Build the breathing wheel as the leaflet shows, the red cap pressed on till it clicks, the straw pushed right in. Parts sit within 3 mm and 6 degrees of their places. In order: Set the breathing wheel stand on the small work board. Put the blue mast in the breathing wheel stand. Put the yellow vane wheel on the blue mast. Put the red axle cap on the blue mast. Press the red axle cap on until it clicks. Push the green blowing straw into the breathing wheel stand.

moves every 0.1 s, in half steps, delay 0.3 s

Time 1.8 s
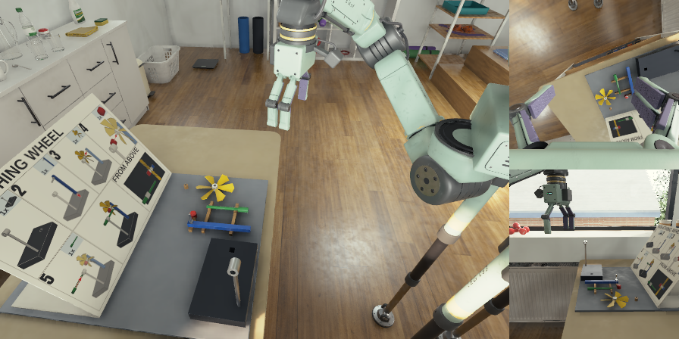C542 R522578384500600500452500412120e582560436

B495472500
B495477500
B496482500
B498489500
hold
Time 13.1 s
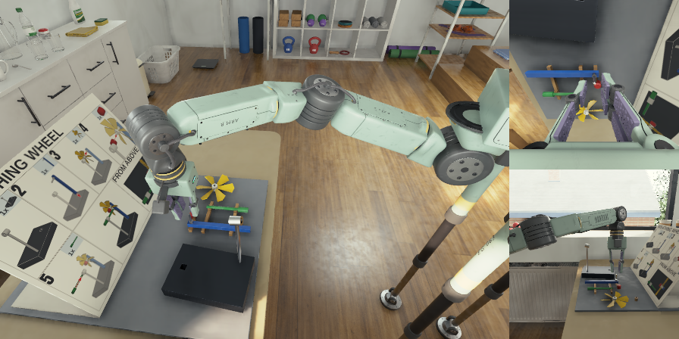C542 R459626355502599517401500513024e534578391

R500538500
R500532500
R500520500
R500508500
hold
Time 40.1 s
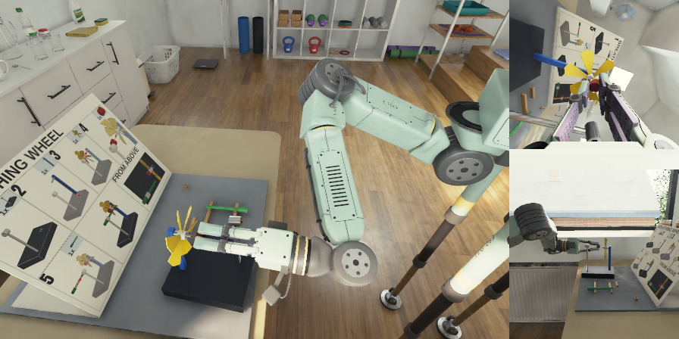C542 R477608322402499521493406467016e537570390

hold
R498500500500500498500
R496500501
R490500502
R484500504
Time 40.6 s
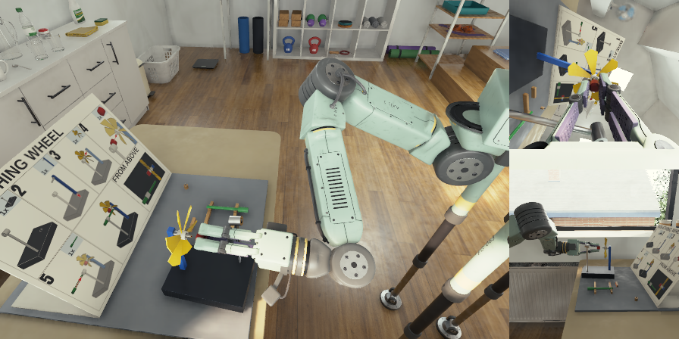C542 R477609322402500521493406467016e538569390

R482500504
R484500504
R486500503
R488500503
R492500502
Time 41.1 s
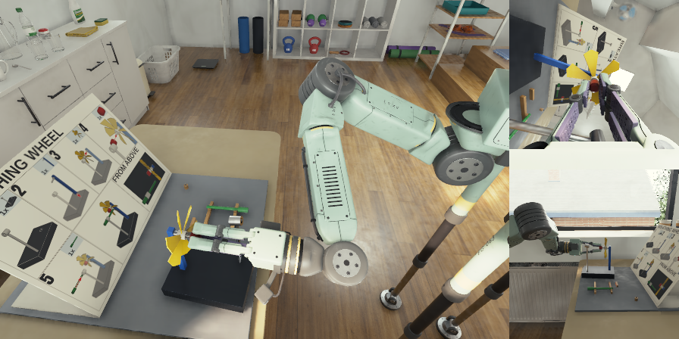C542 R474609323402500522492406467016e538569391

hold
hold
hold
R500500500500500500511
hold
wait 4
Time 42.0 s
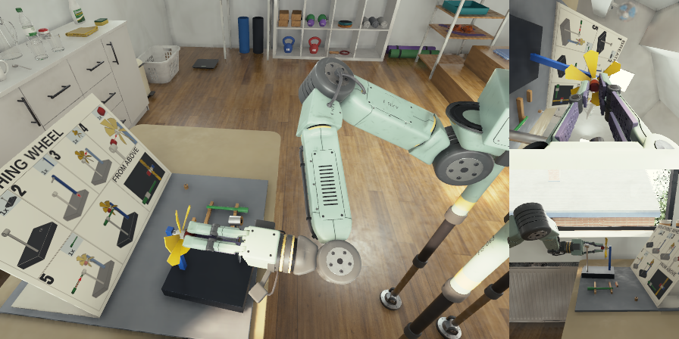C542 R472609323402500522493406467016e538569391

hold
hold
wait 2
R510500498
R519498495499500496500
R524490488495500487500
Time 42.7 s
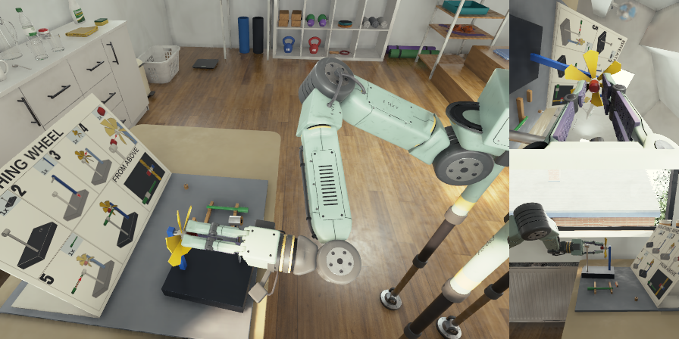C542 R472609323402500522493406467027e538569391

R521480485488502474500
R508466482480502459500
R493456481475504446540e504502526
R483454488473506439540e499512523
R479456497472506435540e497514513
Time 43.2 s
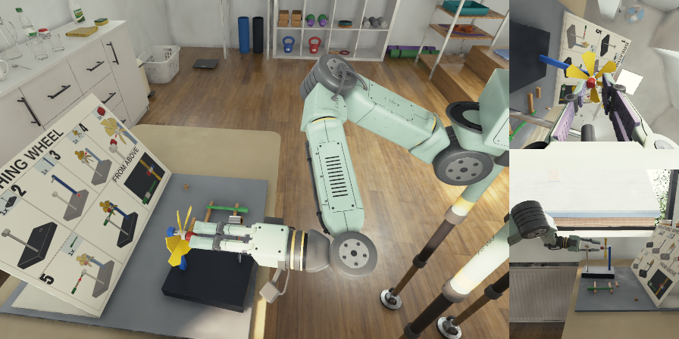C542 R477605320404519522476406475027e539567393

R475458508473508437537e496510501
R475456514473508439500e495504487
R473458517475510436500e492502465
R475464516477512438500
R480478513480514441500
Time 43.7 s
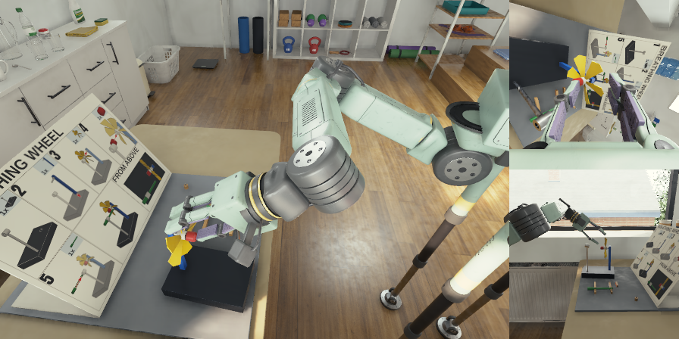C542 R471593320432572515427431499058e538569395

R483488514482514443500
R486500511486512448500
R490510511487510456500
R494522508492510465500
R496540507494508477500
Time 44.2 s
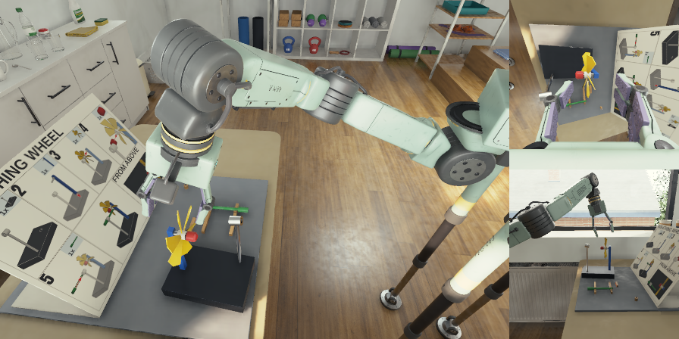C542 R466587323481598504403480516070e537569376

R497558505497504486500
R495568505
R499568502
R500550500
R500532500
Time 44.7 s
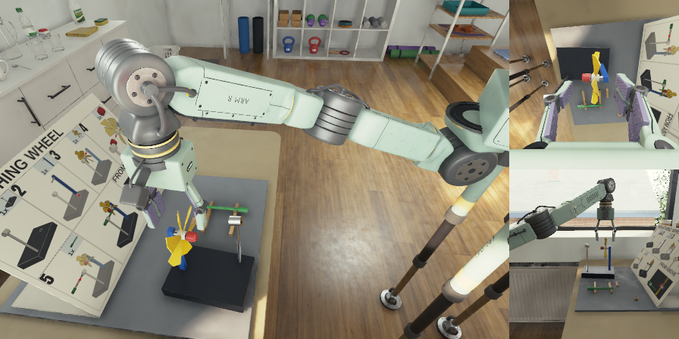C542 R466599325500600500402500521070e535574369

R500514500
hold
hold
R498500500500500500460
R496498501500502500460
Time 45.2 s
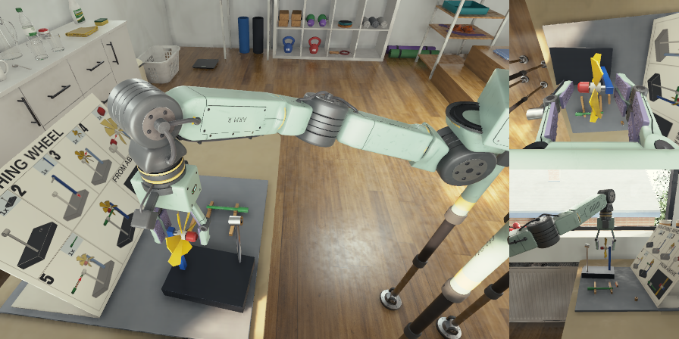C542 R466607325500600500402500521070e533579375

R494498501500502500460
R494498501500502500460
R494500499500500500460
R496500501500500500460
R496500501500500502460
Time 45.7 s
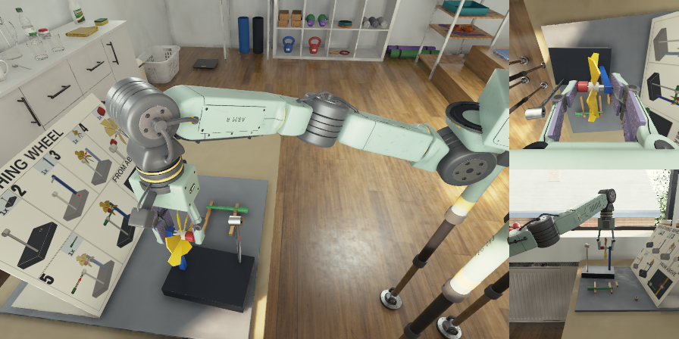C542 R465606325500600500403500523053e533579374

R494502501500500502460
R494502501500500502460
R494502501500500502460
R492502502
R492504502
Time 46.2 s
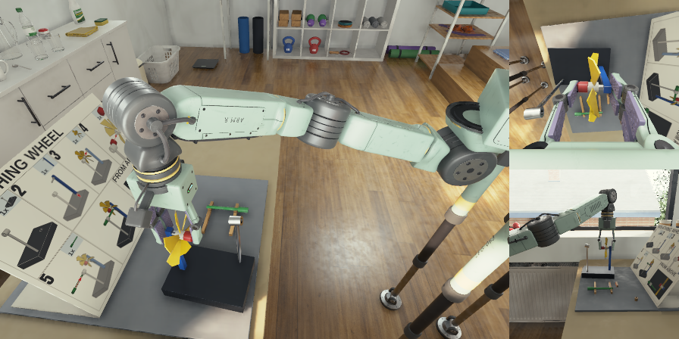C542 R464606325501600500403501522052e533579372

hold
R494502501
R496502501500500502518
R498502500
R502500500
R504498499500500502500
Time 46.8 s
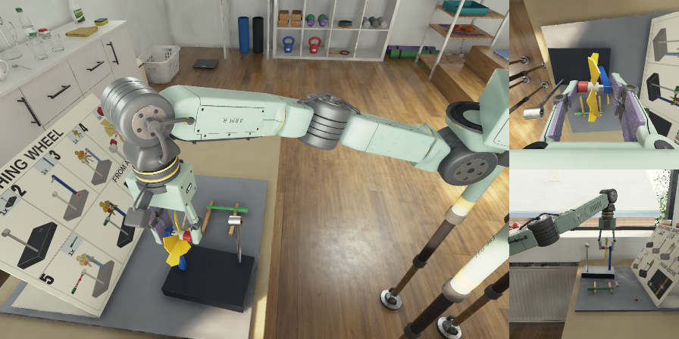C542 R464606325501600500403501522052e533579371

hold
hold
R498490500
R500476500
R500454500
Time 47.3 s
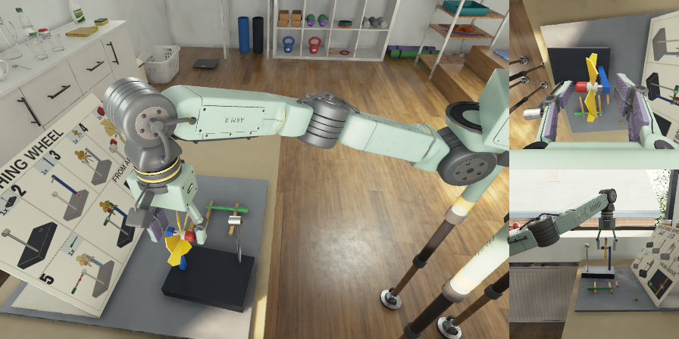C542 R464606325500600500403500523070e533579373

R502438500
R504430507500494500500
R508430517500486502500e528450463
R517440537501472504500e515456538
R525452556501458506500
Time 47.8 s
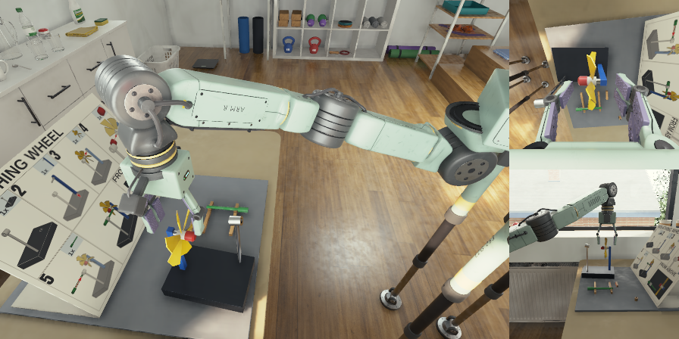C542 R464596325500600500402500522070e537571363

R531472569503446505460
R539498571503438505460
R549522575505430505460
R556552579505424505463
R562580578505420505500
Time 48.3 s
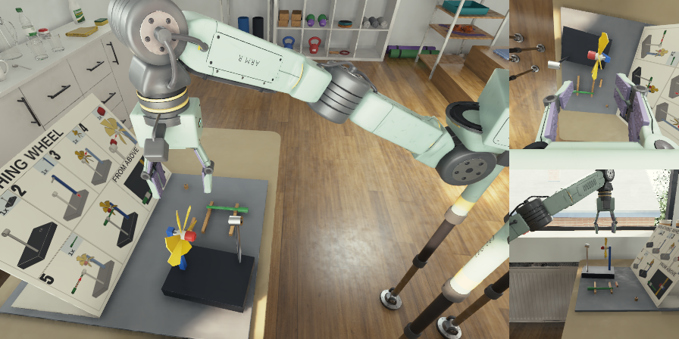C542 R470584337496600501401496488067e540564385

R560598570508420506500
R554606565510420506500
R548614556509422504500e543548603
R542622548511424504500e543548588
R536618539511434504500e535554570
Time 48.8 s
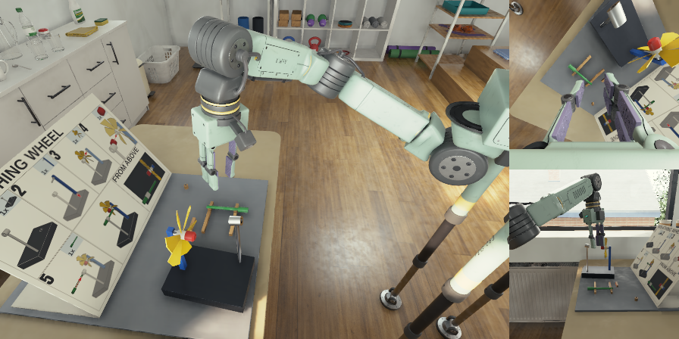C542 R484601356488599502431493428026e546575421

R528604530509446502500
R518578523504464501500
R509548512502482501500
R503520503
R502506500
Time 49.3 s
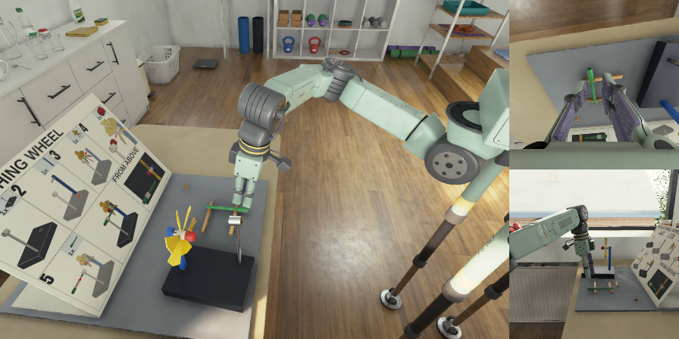C542 R493630367483599502483499402026e555588438

hold
hold
R500506500
R500512500500498500500
R500522500
R500526500
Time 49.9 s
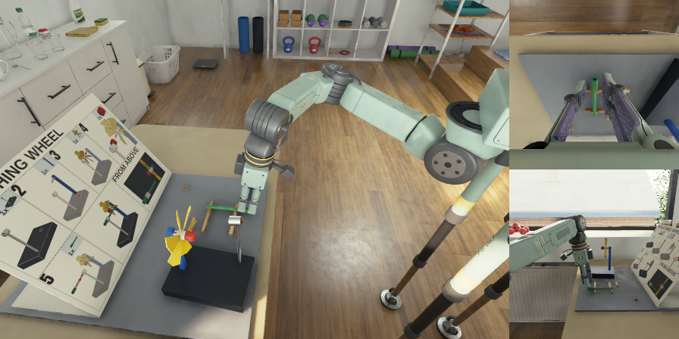C542 R494634367482598502487500401026e555590439

R500522500
R500514500
hold
hold
R502500500500500498474
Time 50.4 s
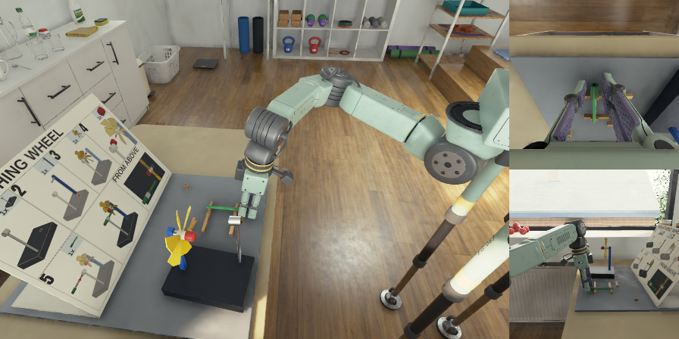C542 R494639367482598502488500401026e555592440

hold
hold
hold
hold
hold
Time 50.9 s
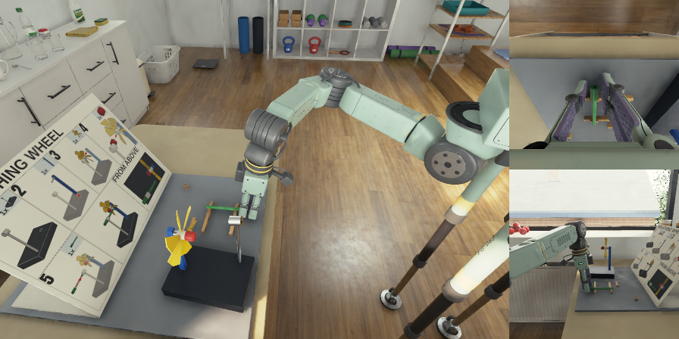C542 R494640367483599502488500401017e555592440

hold
hold
hold
hold
R500490500
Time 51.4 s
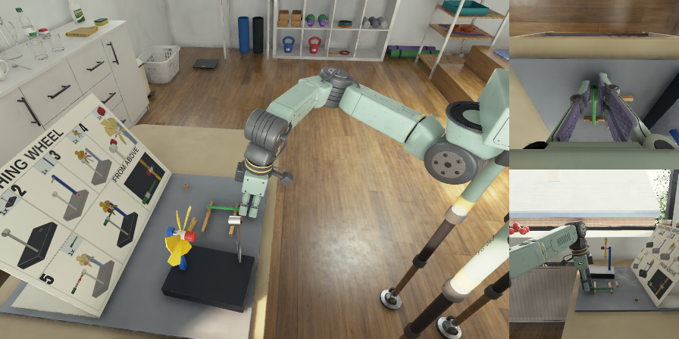C542 R494640367483599502488500401013e555592440

R501478498
R511456487500502500500
R526438471500502498500
R544426453501502494500
R559418437500504490500
R565418429497504488500
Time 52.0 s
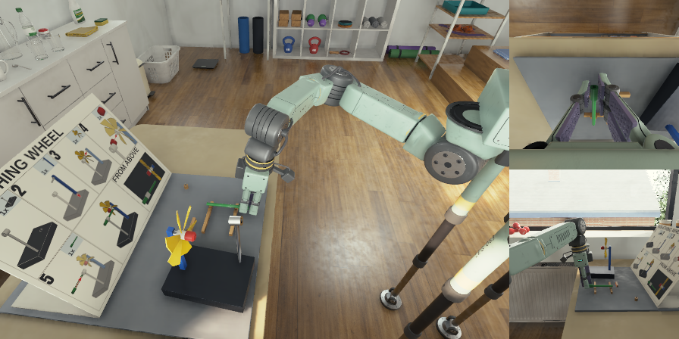C542 R496634366483599502487500401013e555588438

R571416426497506488500
R569418426497506488500
R566422423497504488500
R556428415497504488500
R546432407499506486500
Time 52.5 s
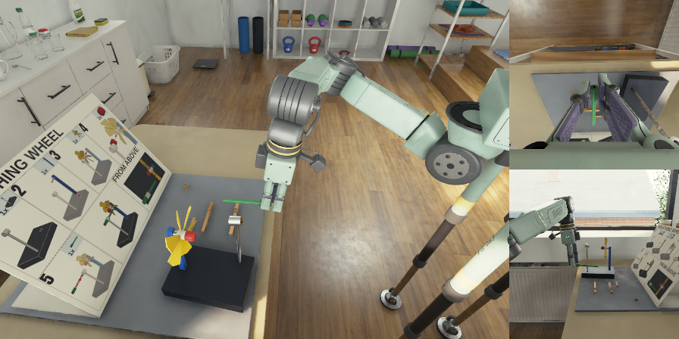C542 R512612349491600501483500401013e551574427

R524446410499506486500
R505460419498506490500
R492484448
R490498476498500499500
R492502494
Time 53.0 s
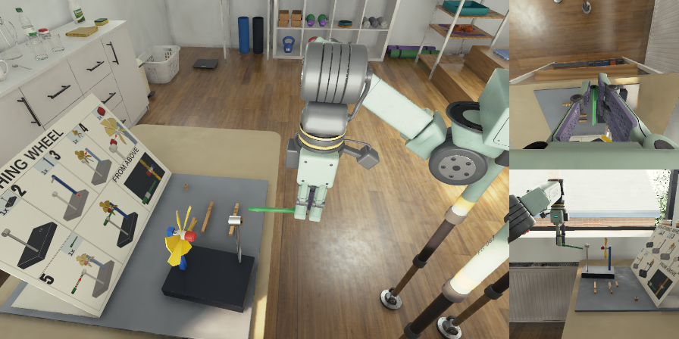C542 R523595327503600500479501402013e545564406

R496502499500500500500
hold
hold
R498500500
R496500501498498500500
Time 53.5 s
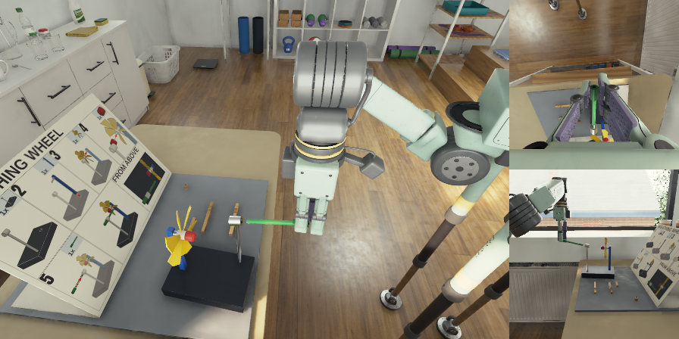C542 R521594322504600499478500402013e544563403

R494500501
R490502502
R488502503
R488502503
R490502502
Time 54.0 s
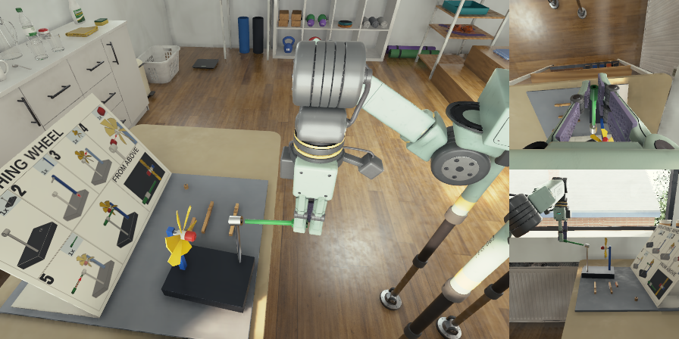C542 R520594322503600499479499402013e543564404

R490502502
hold
hold
hold
R490502502
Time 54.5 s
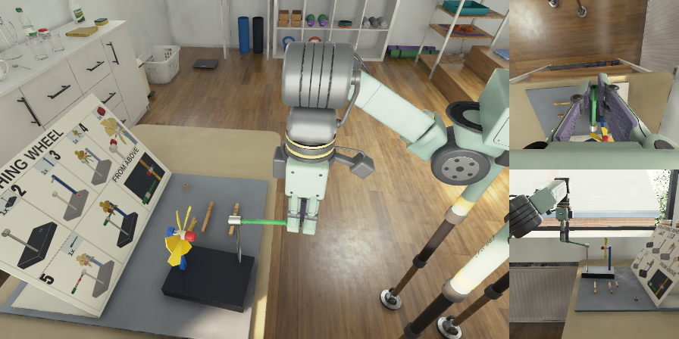C542 R518595322504600499479499402013e543565403

R484504504
R473508506
R461510509
R452512513
R450514514
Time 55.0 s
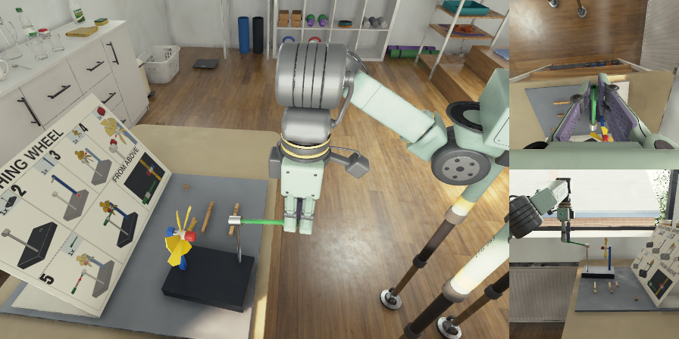C542 R516595323504600499479499402013e543565403

R449514512
R449512512
R451512511
R456512513
R463510511
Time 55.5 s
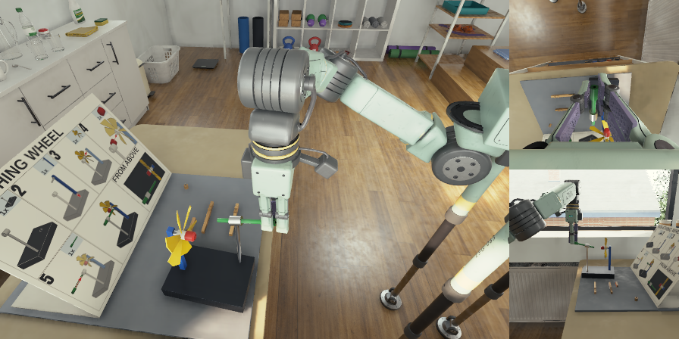C542 R505597325505600499479499402013e541568401

R473508506
R479506505
hold
hold
R494502501
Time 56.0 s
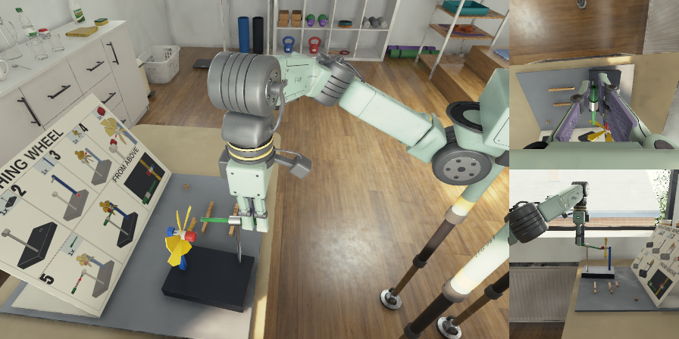C542 R499599327504600499479500402013e540569400

R498500500500500502513
R500500500
R502500500500500502500
hold
R500498500500500500514
R500492500
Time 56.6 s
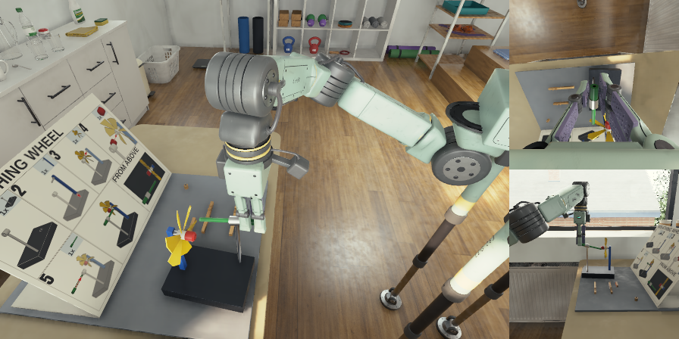C542 R498599327504600499479500402025e540569400

R504482499500500500540
R512466497497500503540
R518448496491502506536
R523434494482502510500
R527432492477500514500
